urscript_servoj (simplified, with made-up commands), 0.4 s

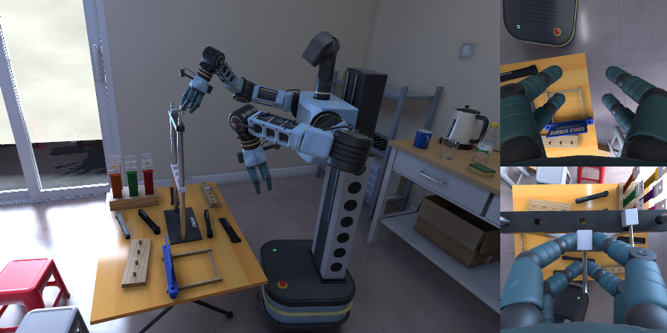R joints 94 19 -59 82 -112 102 -49, 577 -53 1015, 45 12 -88, 26 -96 0, 11, tips 18 -12 130, 19 15 131, -19 6 128, -19 -7 128. L joints 140 79 -131 125 115 -104 -39, 308 310 870, -30 -4 -95, -12 99 0, 46, tips 19 31 131, 19 -31 131, -19 -31 131, -19 31 131. Torso joints 529. Base. Camera 438 1155 1303, -10 -91 -40, -99 8 6
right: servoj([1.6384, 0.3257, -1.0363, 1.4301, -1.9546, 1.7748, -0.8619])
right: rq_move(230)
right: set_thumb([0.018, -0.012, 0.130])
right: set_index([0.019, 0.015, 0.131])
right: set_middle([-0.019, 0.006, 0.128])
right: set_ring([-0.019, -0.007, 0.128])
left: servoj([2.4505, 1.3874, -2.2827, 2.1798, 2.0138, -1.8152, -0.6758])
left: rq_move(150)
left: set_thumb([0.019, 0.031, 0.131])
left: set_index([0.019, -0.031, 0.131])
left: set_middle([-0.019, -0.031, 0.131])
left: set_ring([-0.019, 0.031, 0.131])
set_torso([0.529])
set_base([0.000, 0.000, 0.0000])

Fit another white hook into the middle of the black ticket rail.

right: servoj([1.6689, 0.2525, -1.0699, 1.2837, -1.9762, 1.7517, -0.9278])
right: rq_move(255)
right: set_thumb([0.018, -0.006, 0.128])
right: set_index([0.019, 0.002, 0.126])
right: set_middle([-0.019, 0.004, 0.127])
right: set_ring([-0.019, -0.004, 0.126])
left: set_middle([-0.019, -0.032, 0.131])
set_base([0.000, 0.000, 0.0005])
